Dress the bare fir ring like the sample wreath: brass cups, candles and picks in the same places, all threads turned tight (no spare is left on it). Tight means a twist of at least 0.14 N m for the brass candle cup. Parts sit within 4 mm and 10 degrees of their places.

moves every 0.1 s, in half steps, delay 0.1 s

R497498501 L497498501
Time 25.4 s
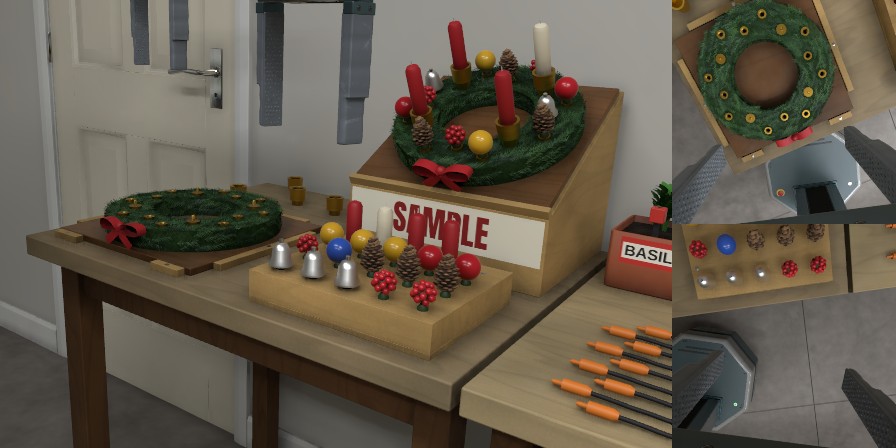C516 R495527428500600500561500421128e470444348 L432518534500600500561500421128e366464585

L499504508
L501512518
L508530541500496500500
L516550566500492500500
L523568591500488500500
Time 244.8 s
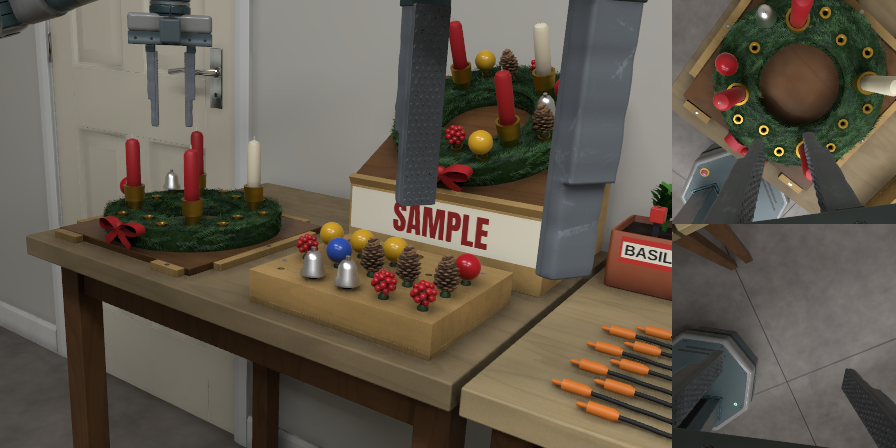C516 R522527340500600500538500408128e476443269 L440542534499600500598500521042e364496556

L616522392498504499500
L614532393498504499500
L613546395499504497500e650510479
L609556398499504497500e644512472
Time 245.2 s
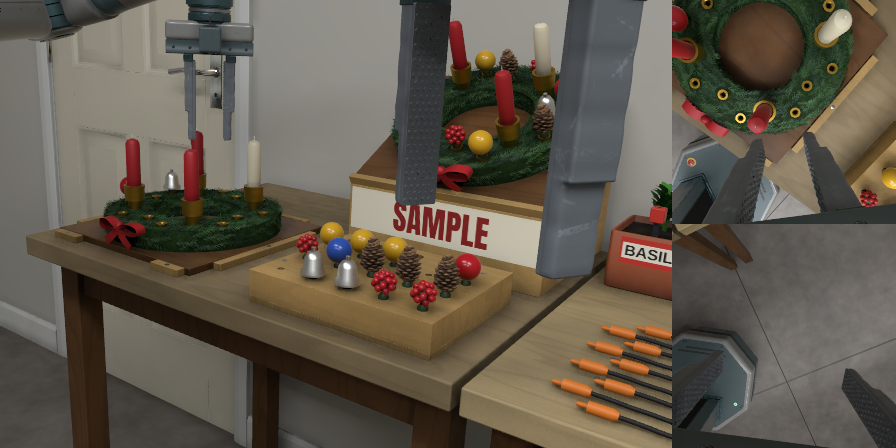C516 R522527340500600500538500408128e476443269 L456545520499600500598501519042e382496556

L609562400501504498500
L606566401
L606568401499504497500
L604568404499504497500
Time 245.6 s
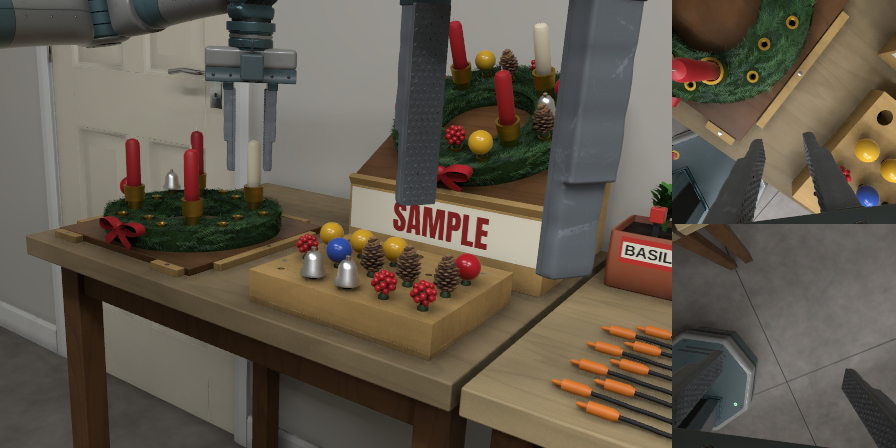C516 R522527340500600500538500408128e476443269 L473554505499600500599501517042e404499552

L595562409
L585554422
L565540439
L543528458
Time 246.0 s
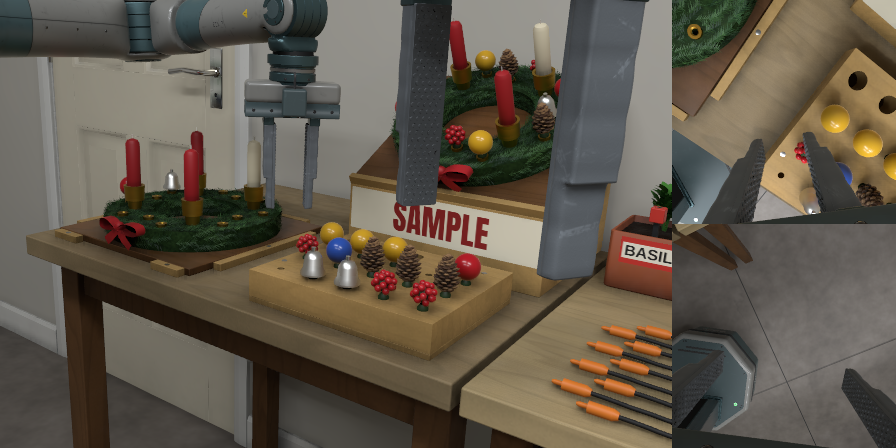C516 R522527340500600500538500408128e476443269 L490565490499600500599501515042e426505542

L524516476
hold
L502500495500502500500
hold
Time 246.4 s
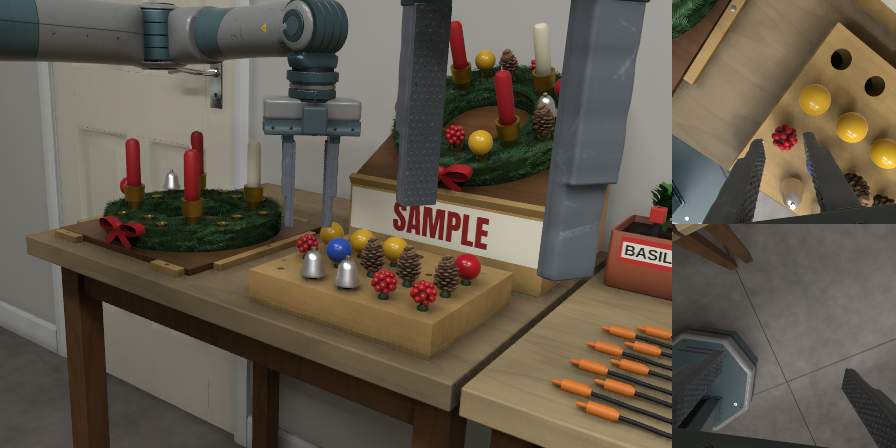C516 R522527340500600500538500408128e476443269 L495568486500600500599500516042e429506540

L498498499
hold
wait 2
L497498503
hold
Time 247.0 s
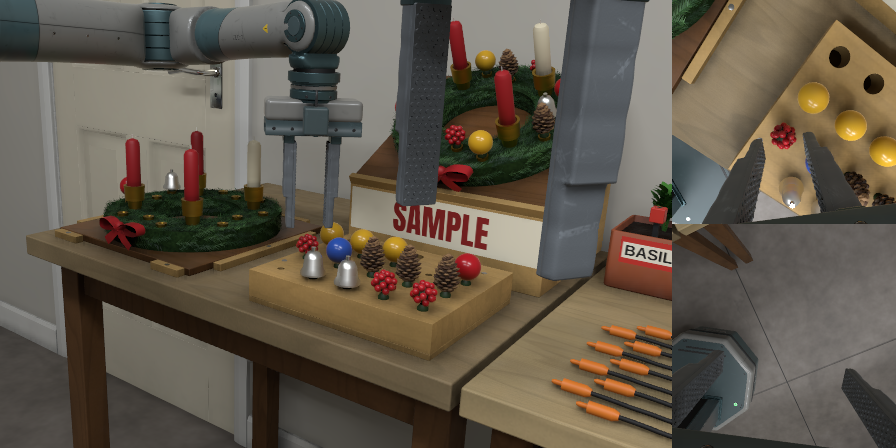C516 R522527340500600500538500408128e476443269 L495568485499600500599501515042e430506540

L497498503
hold
hold
L497510501
L497524501499498497500
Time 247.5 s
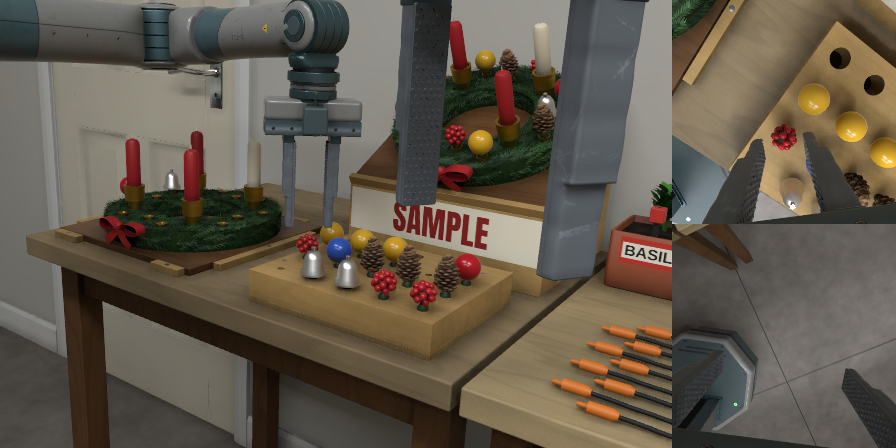C516 R522527340500600500538500408128e476443269 L495568486500600500599500515042e430506540

L497540501
L497548501
L497550501
L497546501
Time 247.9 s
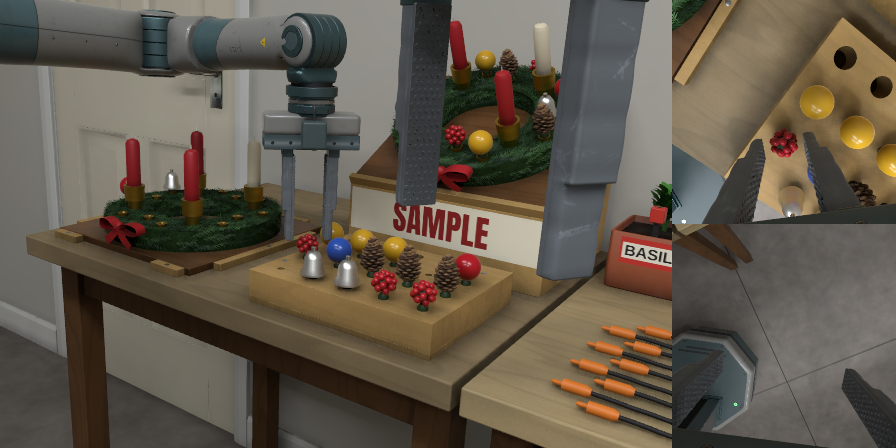C516 R522527340500600500538500408128e476443269 L495574486500600500599500516042e429509540

L497532501
hold
hold
L498500499500500500460
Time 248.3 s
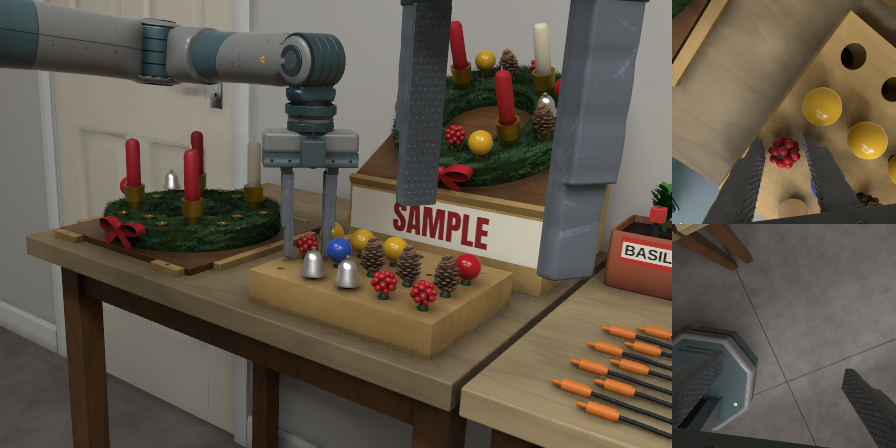C516 R522527340500600500538500408128e476443269 L494579486500600500599500516042e428512540

L498500499500500500460
L498500499500500500469
hold
L497498501
L497488501
L497476501
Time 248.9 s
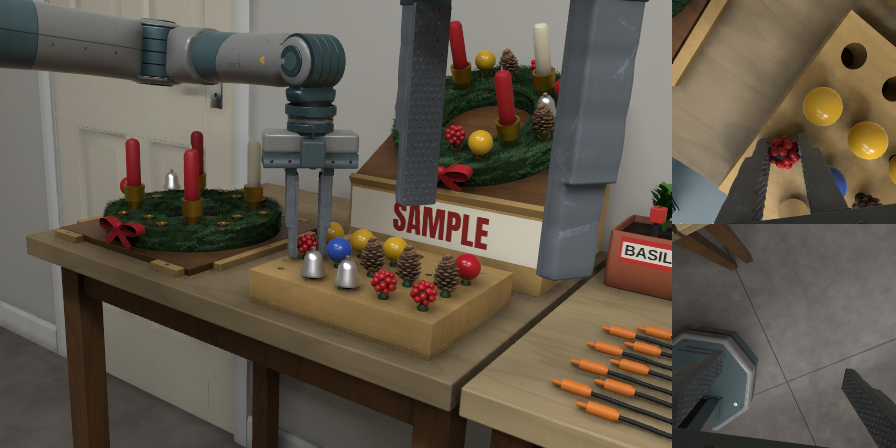C516 R522527340500600500538500408128e476443269 L494579486500600500599500516030e428512540

L499458502
L498442499e507462499
L498430499e507456499
L495426506e498456504
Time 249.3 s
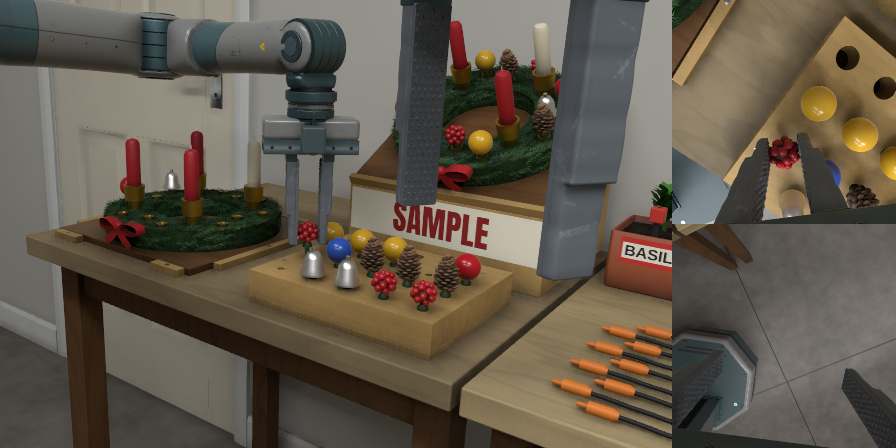C516 R522527340500600500538500408128e476443269 L495573486500600500599500516030e428510540

L476442533500502500500
L456464570500506500500
L433484601500510500500
L419494622500514500500
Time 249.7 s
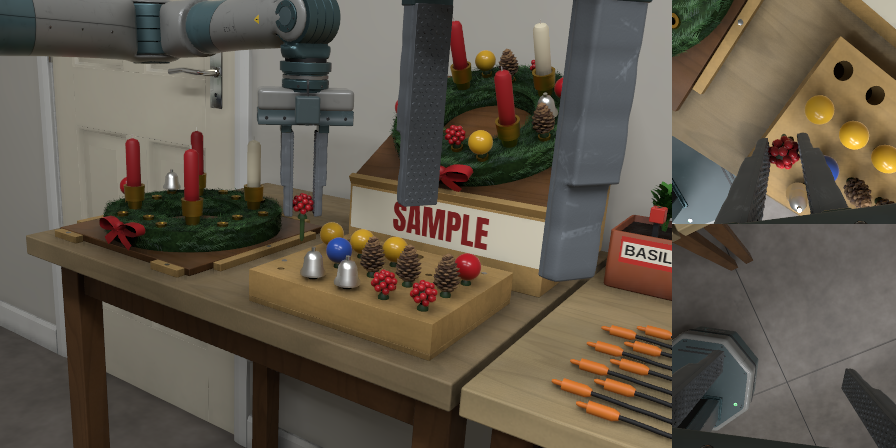C516 R522527339500600500538500408128e477442269 L490564493501600500599499513030e421504545

L411496631500516500500
L408498632499518502500
L406498631501518503500
L403498629502518501500
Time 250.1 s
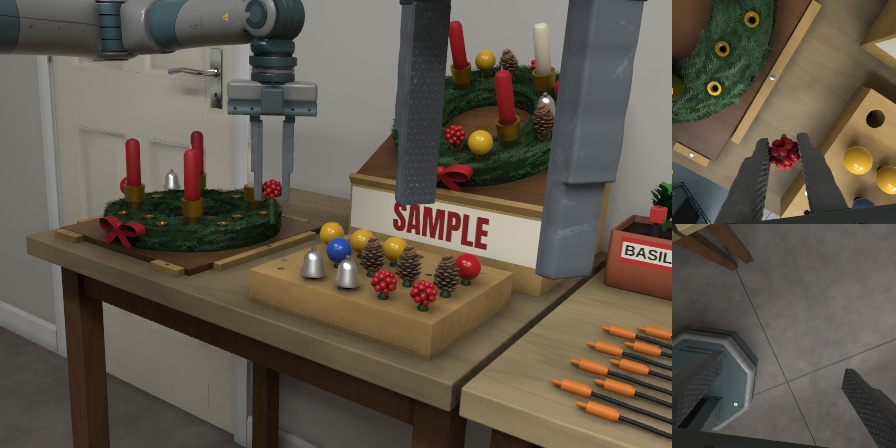C516 R522527340500600500538500408128e477442269 L478564511501600499600499506030e406504551

L398498625502518501500
L394498624500518500500
L390498619500518500500
L389498617500518500500
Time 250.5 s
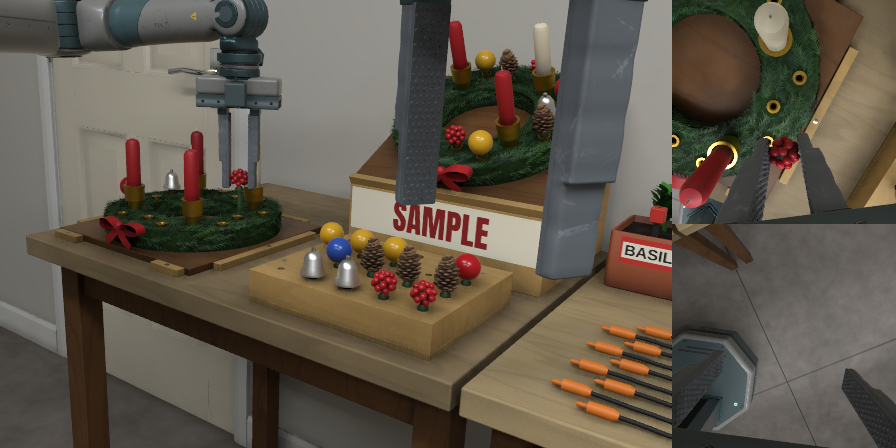C516 R522527340500600500538500408128e477442269 L463564530500600499600500496030e384504556

L384498612502518501500
L381498609502518501500
L377498607502518501500
L376498605502518501500
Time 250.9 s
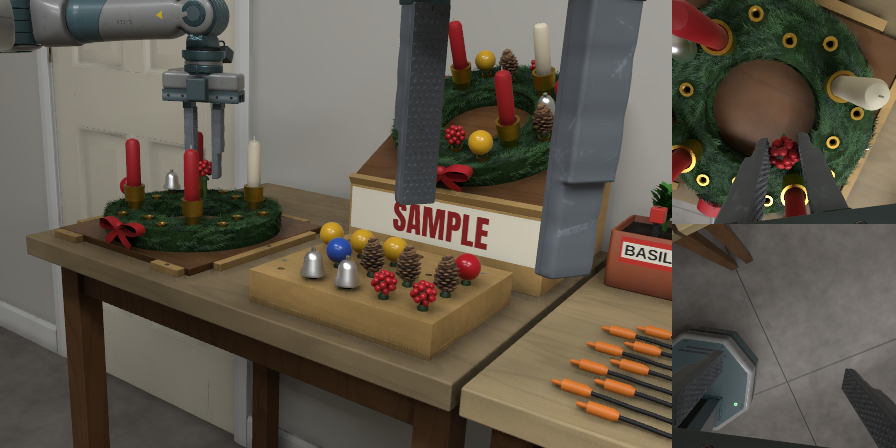C516 R522527340500600500538500408128e477442269 L445564547501600499599499486030e363502556

L379498599502516501500
L385500591502514501500
L407506570e422496478
L434510549e447502485
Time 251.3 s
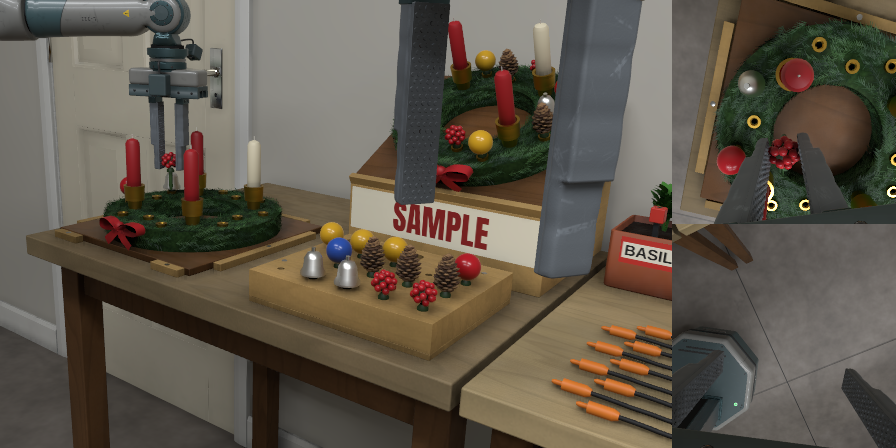C516 R521527340500600500538500408128e477442269 L427564562500600499597499478030e344500553

L461510529
L481506513
hold
hold
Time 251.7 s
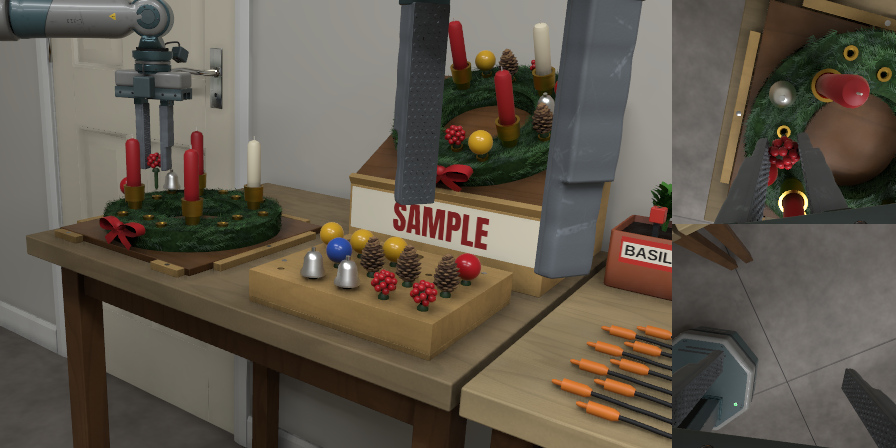C516 R522527340500600500538500408128e476443269 L421566567500600500597500477030e337500551

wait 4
L500496496
hold
hold
hold
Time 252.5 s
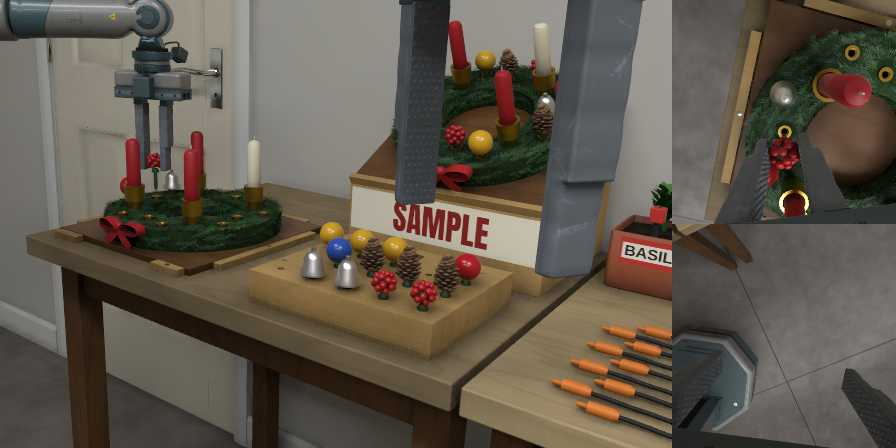C516 R522527340500600500538500408128e476443269 L421566567500600500597500477030e337500551

hold
L501506498
L500516500
L500536500
L500552500
L501560498
